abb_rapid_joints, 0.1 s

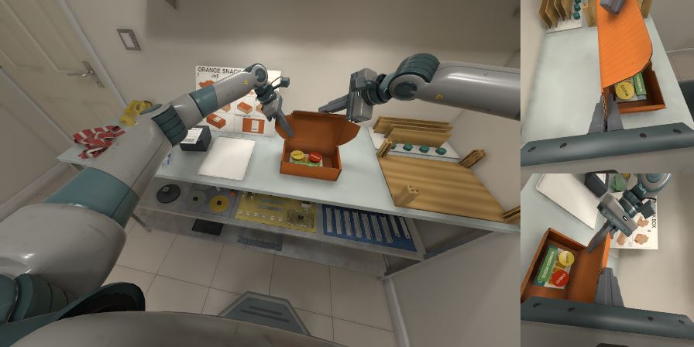R joints 105 44 -100 106 -102 40 -32, 734 -104 1089, 57 52 -64, 74 2 68, 0. L joints 81 18 -72 63 -79 74 -49, 764 -6 964, 3 -58 -82, -100 -2 -2, 3. Torso joints 673. Base. Head 10 48. Camera 134 13 1396, 66 12 -75, 18 -98 0
T_ROB_R: MoveAbsJ [104.9,44.3,-100.2,106.4,-102.3,40.4,-31.7], vmax, fine, tool0;
T_ROB_R: g_MoveTo 0.0;
T_ROB_L: MoveAbsJ [81.1,18.1,-72.4,62.7,-79.3,74.0,-49.0], vmax, fine, tool0;
T_ROB_L: g_MoveTo 2.8;
Set_torso [672.7];
Set_base [0.0,0.0,0.0];
Set_head [10.1,48.0];

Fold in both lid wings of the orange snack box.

T_ROB_R: MoveAbsJ [101.0,44.9,-101.3,107.8,-107.4,38.4,-29.1], vmax, fine, tool0;
T_ROB_L: MoveAbsJ [81.3,17.7,-72.5,61.3,-79.0,74.6,-48.2], vmax, fine, tool0;
T_ROB_L: g_MoveTo 0.2;
Set_base [-0.2,0.0,0.0];
Set_head [10.2,47.9];
